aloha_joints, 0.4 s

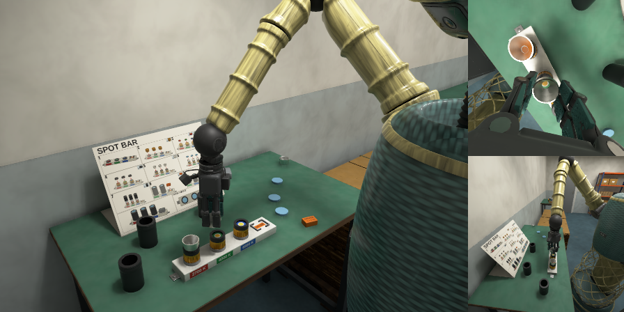R joints 139 14 34 123 -55 -40 42, 585 -45 940, 0 -1 -100, 41 -91 1, 44. Torso joints 618. Base. Camera 111 634 1496, 47 -78 -41, -86 -51 0
[2.421, 0.243, 0.589, 2.142, -0.955, -0.696, 0.740, 0.39, 0.618, 0.000, 0.000, 0.000]

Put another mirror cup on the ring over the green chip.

[2.414, 0.225, 0.560, 2.167, -0.983, -0.647, 0.766, 0.34, 0.618, 0.000, 0.000, 0.000]
